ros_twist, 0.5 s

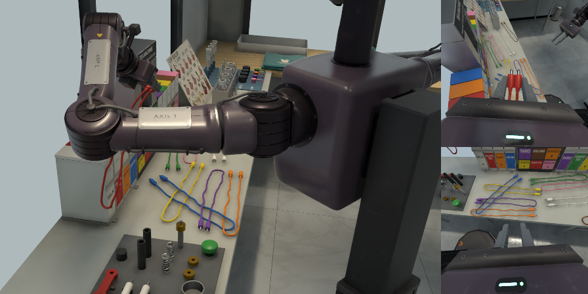R 441 -301 1025, 43 51 -75, 77 -64 0, 24. L 561 145 1206, 26 -72 -64, -94 -34 -1, 30. Base. Camera -462 821 1620, 66 -61 -44, -66 -75 5

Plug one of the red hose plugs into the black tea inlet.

right_twist: {linear: {x: -0.001, y: 0.000, z: 0.000}, angular: {x: 0.00, y: 0.00, z: 0.00}}
right_gripper: {position: 0.024}
left_twist: {linear: {x: -0.001, y: 0.003, z: -0.001}, angular: {x: 0.00, y: 0.00, z: 0.00}}
left_gripper: {position: 0.000}
cmd_vel: {linear: {x: 0.000, y: 0.000}, angular: {z: 0.000}}
